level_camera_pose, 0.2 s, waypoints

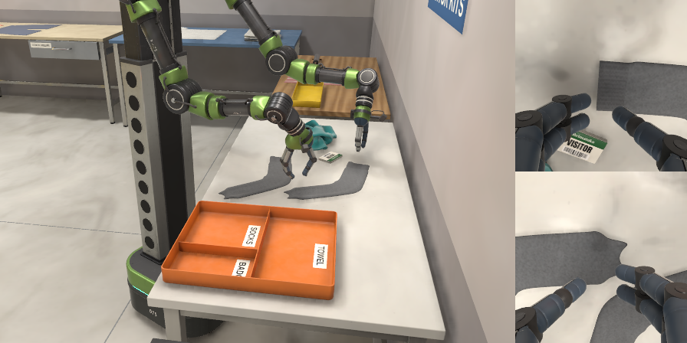R 131 680 1432, 0 100 0, -97 0 -25, 30, tips 0 -24 146, 12 23 147, -12 23 147. L 375 680 1662, 0 100 0, -35 0 -94, 22, tips 0 20 145, 12 -19 147, -12 -19 147. Base. Camera 762, 0 43 90, 100 0 0
R533670608500600500403500475030t500500500i500500500m500500500 L594670665500600500465500406022t500500500i500500500m500500500 B500500500

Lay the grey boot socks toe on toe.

R533676608t500500499i500500499m500500499 L593676665500600500465500406022
